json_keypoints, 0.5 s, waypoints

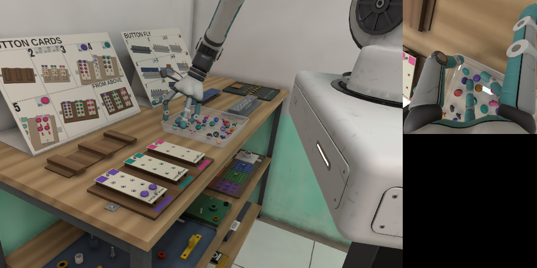R 445 -479 31, 35 26 -90, -71 -56 -44, 48, tips 0 -32 147, 109 -35 133, 18 26 147, -18 26 147, -111 -36 131. Base. Camera 264 410 393, 9 -91 -41, -99 -13 8
{"arm": {"points": [403.1, -510.6, 139.2, 468.5, -460.1, 45.9, 420.7, -497.7, 16.4], "thumb": [0.0, -32.2, 146.7], "index": [109.2, -35.3, 132.6], "middle": [18.4, 25.6, 146.8], "ring": [-18.5, 25.7, 146.9], "little": [-111.1, -35.9, 130.9]}, "base": [0.0, 0.0, 0.000]}

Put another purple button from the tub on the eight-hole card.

{"arm": {"points": [398.3, -514.1, 134.6, 457.4, -468.8, 37.3, 422.5, -496.2, 15.9], "thumb": [0.0, -21.4, 146.4], "index": [112.8, -36.4, 128.9], "middle": [12.2, 17.0, 146.3], "ring": [-12.1, 16.8, 146.3], "little": [-113.1, -36.9, 128.9]}}
